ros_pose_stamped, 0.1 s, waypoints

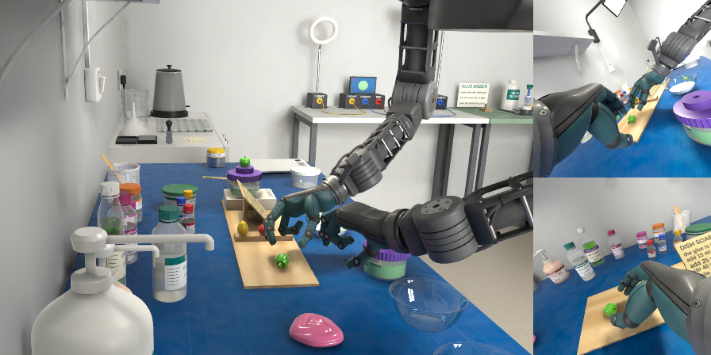R 381 30 51, 36 68 -63, 88 -47 0, 45, tips 15 17 124, 23 77 125, 6 77 125, -10 40 66. L 315 171 83, 23 -52 -82, -54 64 -55, 38, tips 15 -20 124, 24 -73 125, 6 -73 125, -10 -40 66. Base. Camera 584 1011 433, -15 -96 -25, -99 15 3
right_pose: {position: {x: 0.3807, y: 0.0302, z: 0.0508}, orientation: {x: -0.774, y: -0.467, z: -0.367, w: 0.220}}
right_gripper: {position: 0.0451}
right_thumb: {thumb_x: 0.0150, thumb_y: 0.0170, thumb_z: 0.1241}
right_index: {index_x: 0.0233, index_y: 0.0769, index_z: 0.1254}
right_middle: {middle_x: 0.0065, middle_y: 0.0773, middle_z: 0.1250}
right_ring: {ring_x: -0.0098, ring_y: 0.0403, ring_z: 0.0664}
left_pose: {position: {x: 0.3146, y: 0.1705, z: 0.0829}, orientation: {x: -0.306, y: 0.904, z: -0.298, w: 0.026}}
left_gripper: {position: 0.0380}
left_thumb: {thumb_x: 0.0146, thumb_y: -0.0204, thumb_z: 0.1243}
left_index: {index_x: 0.0237, index_y: -0.0732, index_z: 0.1253}
left_middle: {middle_x: 0.0061, middle_y: -0.0735, middle_z: 0.1249}
left_ring: {ring_x: -0.0097, ring_y: -0.0401, ring_z: 0.0656}
base: {forward: 0.0000, left: 0.0000, turn_left: 0.000}

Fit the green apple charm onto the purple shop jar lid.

right_pose: {position: {x: 0.3872, y: 0.0393, z: 0.0408}, orientation: {x: -0.774, y: -0.467, z: -0.367, w: 0.220}}
right_gripper: {position: 0.0370}
right_thumb: {thumb_x: 0.0155, thumb_y: 0.0265, thumb_z: 0.1231}
right_index: {index_x: 0.0233, index_y: 0.0724, index_z: 0.1249}
right_middle: {middle_x: 0.0065, middle_y: 0.0738, middle_z: 0.1245}
right_ring: {ring_x: -0.0103, ring_y: 0.0403, ring_z: 0.0661}
left_pose: {position: {x: 0.3146, y: 0.1698, z: 0.0822}, orientation: {x: -0.306, y: 0.904, z: -0.298, w: 0.026}}
left_gripper: {position: 0.0385}
left_thumb: {thumb_x: 0.0147, thumb_y: -0.0195, thumb_z: 0.1243}
left_middle: {middle_x: 0.0062, middle_y: -0.0740, middle_z: 0.1258}
left_ring: {ring_x: -0.0097, ring_y: -0.0406, ring_z: 0.0648}
base: {forward: 0.0000, left: -0.0004, turn_left: 0.000}
